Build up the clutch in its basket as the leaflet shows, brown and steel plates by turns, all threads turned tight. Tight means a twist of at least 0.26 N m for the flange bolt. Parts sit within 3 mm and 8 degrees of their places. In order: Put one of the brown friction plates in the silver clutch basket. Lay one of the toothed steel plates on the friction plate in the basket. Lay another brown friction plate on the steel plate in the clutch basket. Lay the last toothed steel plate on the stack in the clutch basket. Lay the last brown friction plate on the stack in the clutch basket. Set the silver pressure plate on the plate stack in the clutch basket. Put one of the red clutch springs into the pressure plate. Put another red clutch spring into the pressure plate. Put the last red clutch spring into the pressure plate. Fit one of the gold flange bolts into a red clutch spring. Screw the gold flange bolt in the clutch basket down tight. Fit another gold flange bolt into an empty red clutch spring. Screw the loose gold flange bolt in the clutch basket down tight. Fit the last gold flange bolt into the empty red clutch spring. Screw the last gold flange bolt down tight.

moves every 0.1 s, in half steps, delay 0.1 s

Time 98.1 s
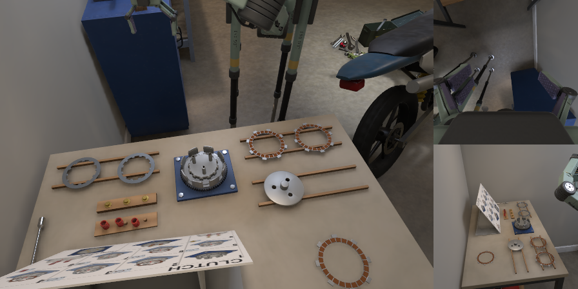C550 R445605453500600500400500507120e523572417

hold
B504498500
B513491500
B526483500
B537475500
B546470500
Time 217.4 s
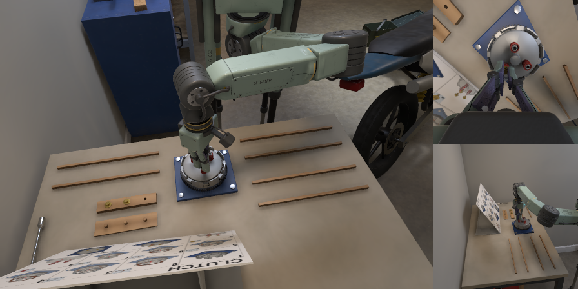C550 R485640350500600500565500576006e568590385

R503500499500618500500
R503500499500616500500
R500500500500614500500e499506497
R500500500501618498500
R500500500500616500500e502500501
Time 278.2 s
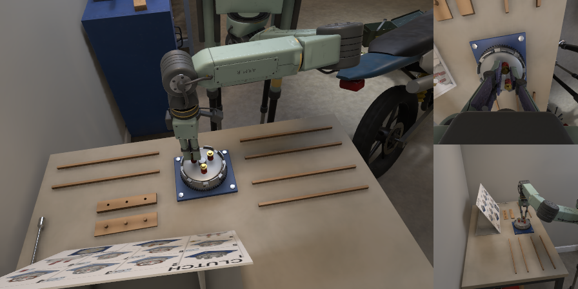C550 R477639360500600500499500600014e564582386

hold
hold
hold
hold
R499500502500508500500
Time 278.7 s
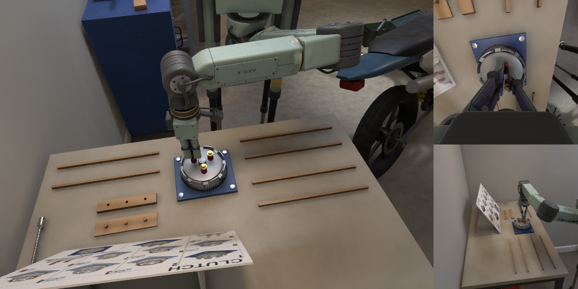C550 R477640359500600500498500600007e564582386

R499500502500546500500e503526488
R502500501500590500500
R502500501502612501500
R502500501502616501500
R500500500500616500500e498546482
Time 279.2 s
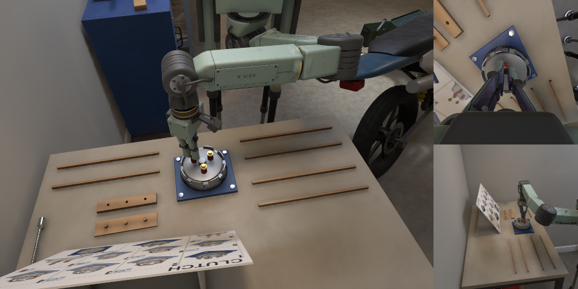C550 R477640359500600500557500582006e564590382

R500500500500618500500
R500500500500616500500e499516494
R500500500500614500500e498504499
R500500500500614500500e502500501
R500500500500616500500e500500500
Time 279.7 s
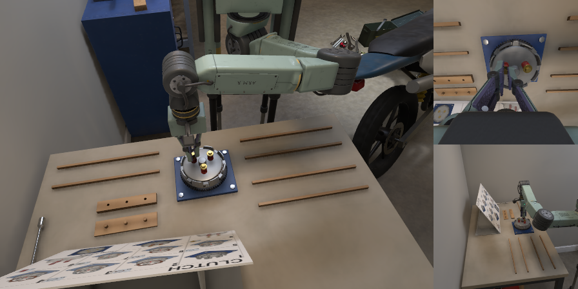C550 R478640359500600500600500501006e564595381

R500500500500614500500e498502499
R500500500501614498500e497494501
R500500500501612498500
R499500502500614500500e502498501
R499500502500616500500e500500500
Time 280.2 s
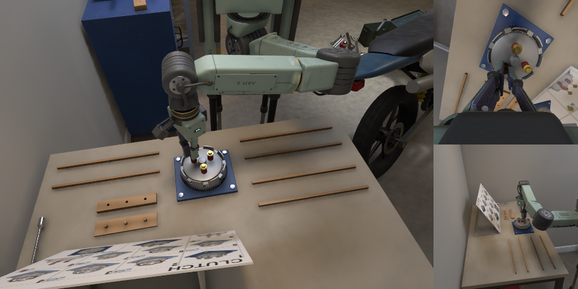C550 R477640359500600500551500414006e564596380

R499500502500616500500e499494502
R499500502501616498500e498498499
R499500502501614498500e498506496
R499500502501616498500e498498499
R499500502500616500500
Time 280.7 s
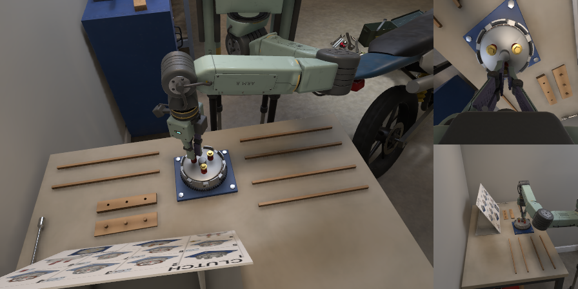C550 R477640359500600500451500413006e563595380

R499500502500616500500e501494503
R499500502501612498500e497494501
R499500502501616498500e498506496
R499500502500616500500e500500500
R501500503502614501500
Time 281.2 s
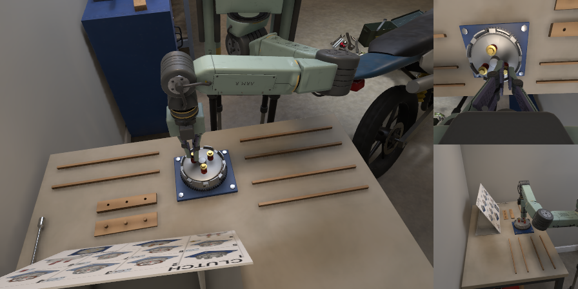C550 R477640359500600500400500500006e563596380

R501500503500606500511e501494503
R499500502500570500500e501484506
hold
hold
R501502498500492500500
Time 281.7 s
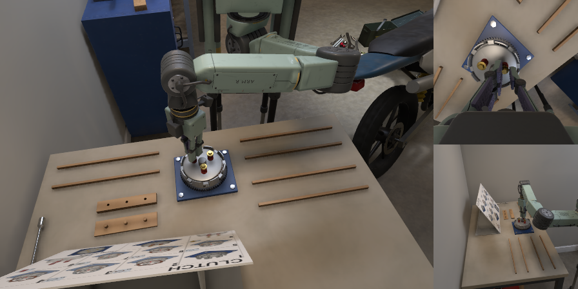C550 R477640360500600500425500566017e563594381

R501500498500450500500
R501496498500406500500
R501496498500384500500
R499498497500380500500
R501500498500378500500e500482507
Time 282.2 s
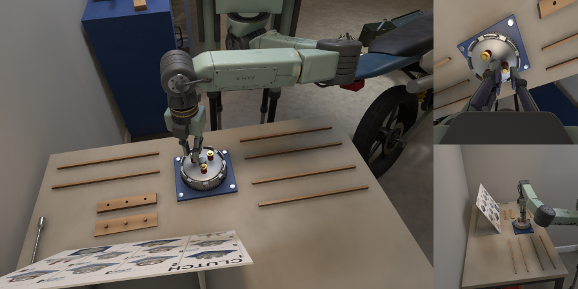C550 R477639359500600500401500516018e564588383

R501500498500378500500e503504499
R501500498500378500500e503504499
R501500498500378500500e502500501
R500500500500380500500e503498502
R501500498500378500500e503504499
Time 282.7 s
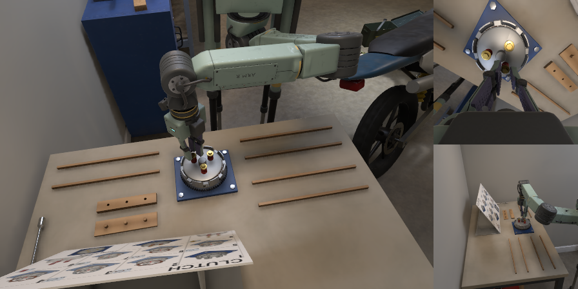C550 R477639359500600500442500419018e563586384

R503500499500378500500e503498502
R502500501500380500500e503500502
R502500501498378499500e502496504
R502500501498380499500e501506498
R502500501500380500500e502498501
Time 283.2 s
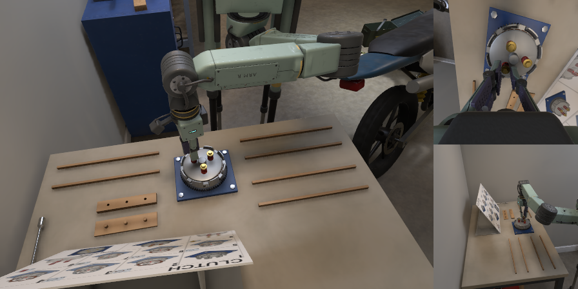C550 R477639359500600500547500412018e564586384

R499500502500382500500e501504498
R499500502500380500500e501494503
R499500502500378500500e500502500
R502500501500380500500e501494503
R499500502500380500500e501504498
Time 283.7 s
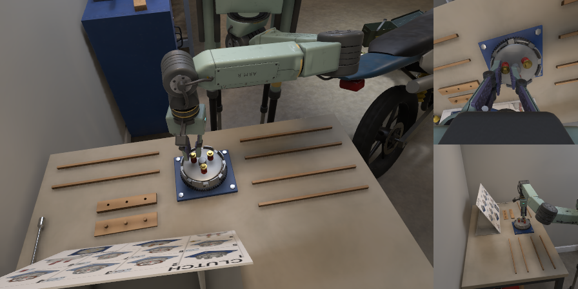C550 R477639359500600500600500502018e564586384

R499500502500380500500e500498500
R499500502500380500500e499506497
R500500500500378500500
R498500499500386500500e497472512
R500500500500430500500
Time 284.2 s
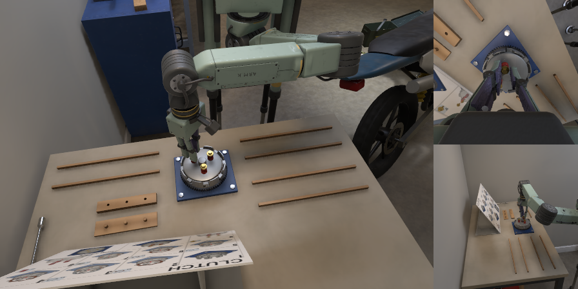C550 R477639359500600500543500590018e564585385

R499502502500472500500
hold
hold
hold
R501500498500486500500
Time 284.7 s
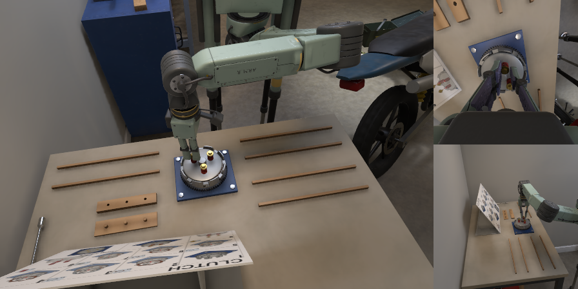C550 R477640360500600500512500599018e564582386

R501502498500474500483
R500502500500480500500
hold
hold
hold
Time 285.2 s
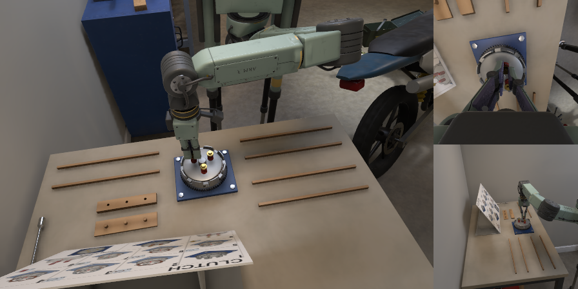C550 R477640359500600500499500600008e564580387

hold
R500500500
hold
R500500500500508500500
R500500500500546500500
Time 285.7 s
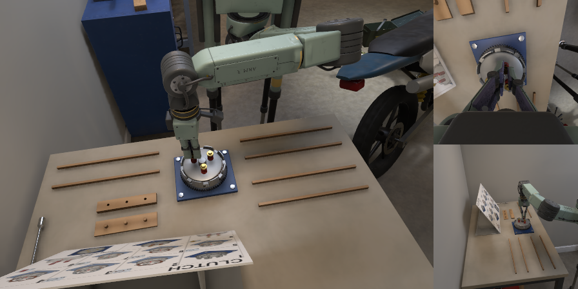C550 R477640359500600500502500600007e564580387

R502500501500588500500e504538483
R502500501500610500500
R502500501500612500500
R501500498500612500500e500546481
R501500498500616500500
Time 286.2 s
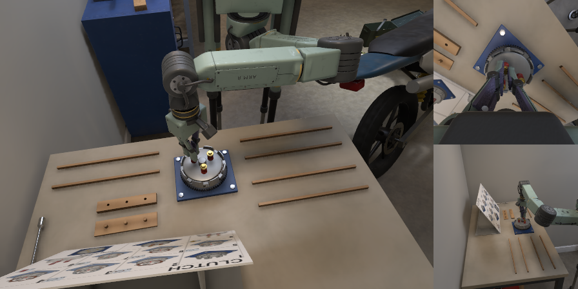C550 R477640359500600500581500559006e564591382

R501500498500614500500
R501500498500614500500e498510496
R500500500500612500500
R500500500500612500500e502500501
R500500500500612500500e499494502
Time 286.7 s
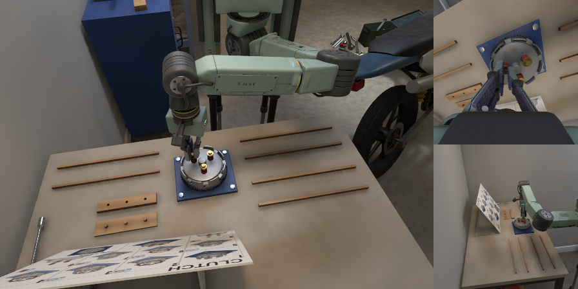C550 R478640359500600500595500468006e564596380

R500500500500612500500e498502499
R500500500500614500500e499496502
R500500500500614500500
R500500500501614498500e497492501
R500500500501616498500
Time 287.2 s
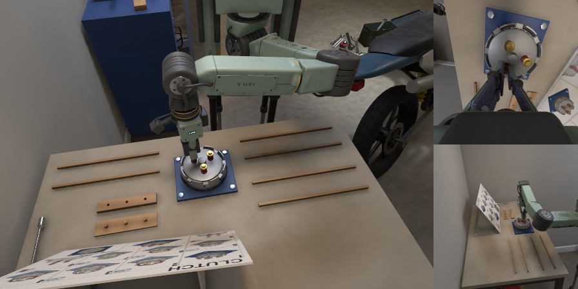C550 R477640359500600500511500401006e564595380

R500500500500614500500e500498500
R500500500500614500500e499494502
R500500500500614500500e498500499
R500500500500614500500e500500500
R500500500500612500500
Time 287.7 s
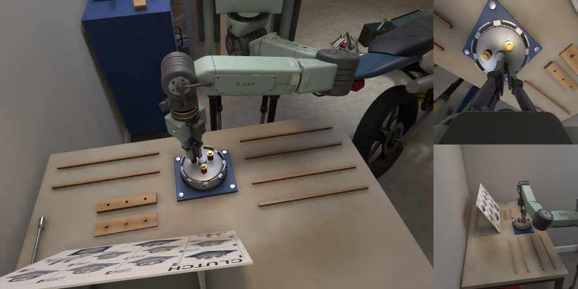C550 R477640359500600500426500433006e563595380

R500500500500614500500e498502499
R500500500500614500500e499494502
R500500500500614500500e500500500
R502500501500612500500e503498502
R502500501500606500511
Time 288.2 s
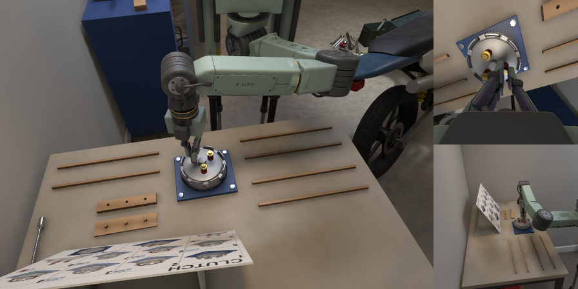C550 R477640359500600500405500531006e563596380

R500500500500566500500
R500500500500526500500
hold
R500502500500492500500
R500498500500450500500e502476508
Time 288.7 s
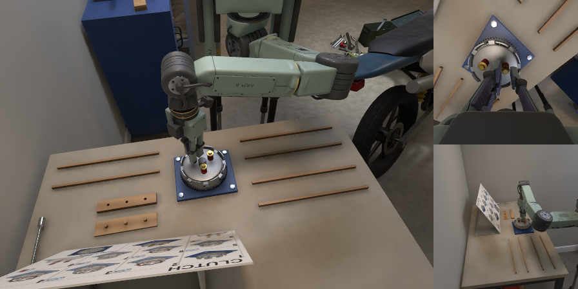C550 R477640359500600500424500565018e563597379

R498494499500406500500
R498494499500382500500
R501498498500378500500
R501500498500378500500
R501500498500380500500e500484507
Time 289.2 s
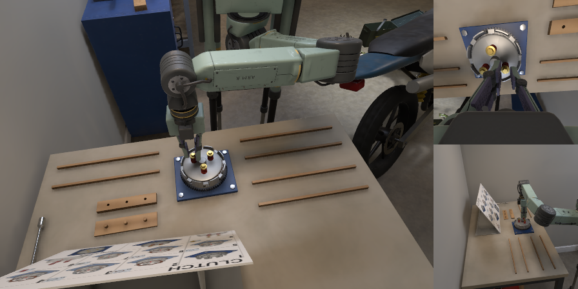C550 R477639359500600500404500471018e563586384

R501500498500380500500e502492504
R501500498500380500500e503504499
R501500498500380500500e501496503
R500500500500380500500e503504499
R502500501498380499500e503504499
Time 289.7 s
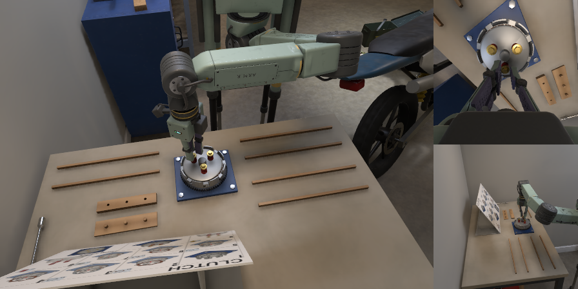C550 R477639358500600500472500404018e564586384

R502500501498380499500e503506499
R503500499500380500500e502502501
R502500501500378500500e502500501
R502500501500380500500e502498501
R499500502500380500500e502498501
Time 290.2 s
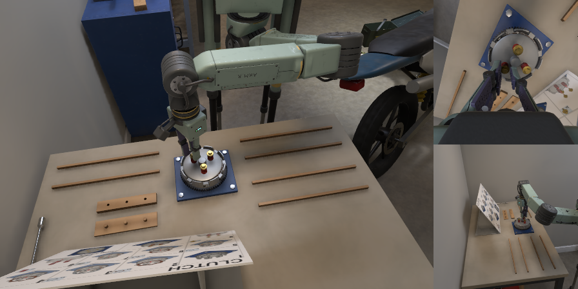C550 R478639359500600500573500432018e564586384

R499500502500380500500e502498501
R501500503500380500500e502500501
R502500501500378500500e501506498
R500500500500378500500e499496502
R497500501500378500500e498502499
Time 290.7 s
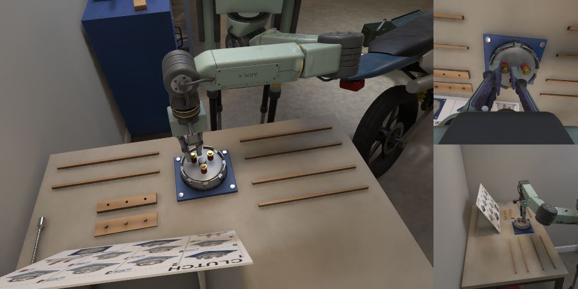C550 R478639359500600500594500535018e564586384

R499500502500380500500e497496501
R499502502500380500500
R500500500500390500500
R499500502500430500500e495474511
R500500500500474500500
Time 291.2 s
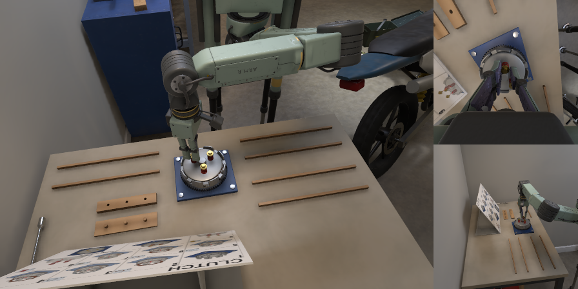C550 R477639359500600500518500598018e564581386

hold
R500500500500500500500
hold
hold
R500502500500496500500e499510494
R500504500500492500483e501518491
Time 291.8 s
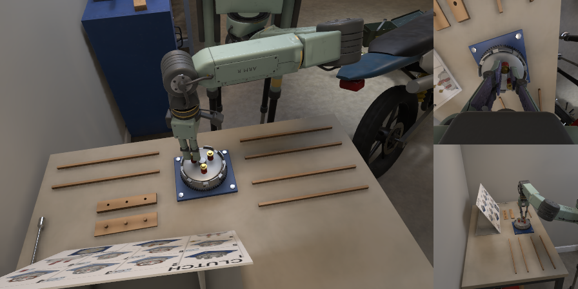C550 R477640359500600500512500599018e564580387

R497504501500492500500
hold
R499502502
hold
hold
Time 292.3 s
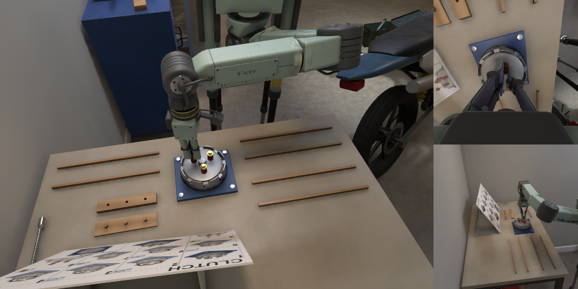C550 R477640359500600500507500600007e564582386

hold
hold
R499500502500508500500
R500500500500546500500
R500500500500588500500
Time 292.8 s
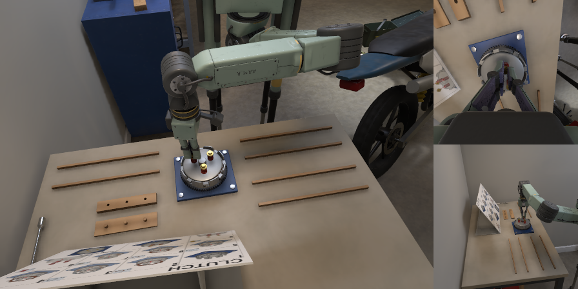C550 R477640359500600500514500599006e564582386

R500500500502608501500
R500500500502610501500e500546481
R500500500500612500500
R500500500500614500500
R500500500500612500500e500522493
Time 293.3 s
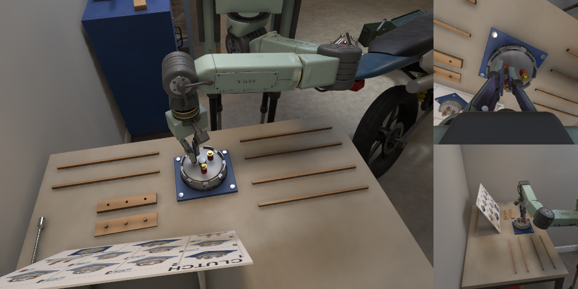C550 R478640359500600500594500535006e564594381

R500500500500614500500e499508497
R500500500500610500500e499508497
R500500500500610500500e501494503
R500500500500614500500
R500500500500614500500e499494502
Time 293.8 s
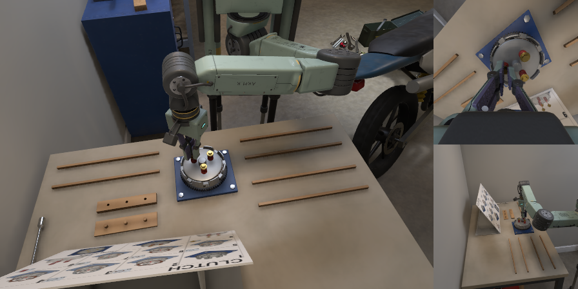C550 R477640359500600500578500438006e564596380

R500500500500614500500
R498500499500614500500e498508496
R498500499501614498500e496494499
R498500499501610498500
R500500500500612500500e499494502
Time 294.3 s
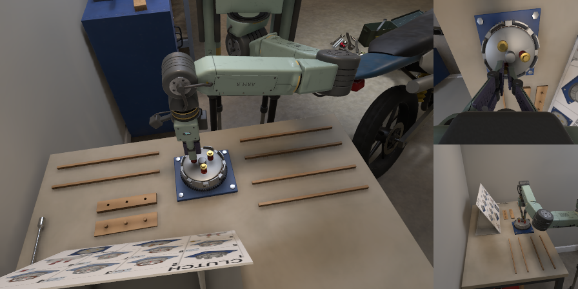C550 R477640359500600500496500400006e564595380

R499500502500612500500e500500500
R499500502500614500500e499494502
R499500502500614500500e500500500
R499502502500614500500
R499502502500612500500e500500500
